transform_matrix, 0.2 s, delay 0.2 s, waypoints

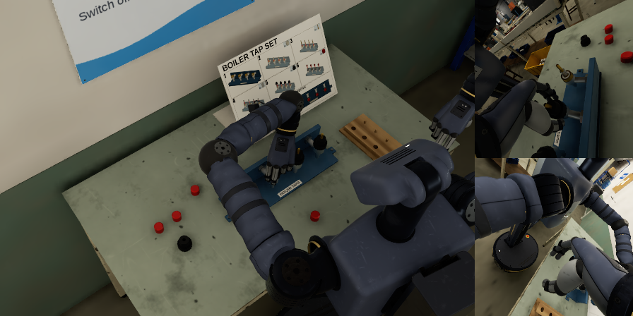R 230 -331 1092, 0 0 -100, -34 94 0, 53, tips 15 13 124, 24 81 125, 6 81 125, -10 40 66, -22 39 60. L 454 51 907, 0 0 -100, 78 -63 0, 42, tips 15 -18 124, 24 -75 125, 6 -75 126, -11 -43 56, -22 -42 51. Base. Camera -253 512 2139, 53 -25 -81, -43 -90 0
right matrix: -0.940 -0.340 -0.002 0.230 -0.340 0.940 0.003 -0.331 0.001 0.004 -1.000 1.092; gripper: 0.053; thumb: 0.015 0.013 0.124; index: 0.024 0.081 0.125; middle: 0.006 0.081 0.125; ring: -0.010 0.040 0.066; little: -0.022 0.039 0.060
left matrix: 0.631 0.776 0.001 0.454 0.776 -0.631 0.000 0.051 0.001 0.001 -1.000 0.907; gripper: 0.042; thumb: 0.015 -0.018 0.124; index: 0.024 -0.075 0.125; middle: 0.006 -0.075 0.126; ring: -0.011 -0.043 0.056; little: -0.022 -0.042 0.051
base: 0.000 0.000 0.000

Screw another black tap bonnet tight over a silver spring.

right matrix: -0.944 -0.331 -0.003 0.230 -0.331 0.944 -0.002 -0.331 0.003 -0.001 -1.000 1.092; gripper: 0.054; ring: -0.010 0.041 0.065; little: -0.021 0.039 0.060
left matrix: 0.016 1.000 0.001 0.454 1.000 -0.016 0.004 0.051 0.004 0.001 -1.000 0.905; gripper: 0.052; thumb: 0.015 -0.013 0.124; index: 0.024 -0.081 0.125; middle: 0.006 -0.080 0.126; ring: -0.010 -0.041 0.065; little: -0.021 -0.040 0.058
